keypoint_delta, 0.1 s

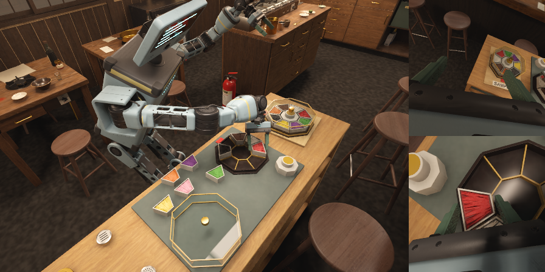R 224 805 773, 2 81 -59, -100 0 -3, 68. L 339 474 1360, 70 57 -42, -51 -1 -86, 110. Base. Camera 855, -3 68 73, 100 4 0

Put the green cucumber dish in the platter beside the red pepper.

R500496499500500501500500501 L500500500 B500500500
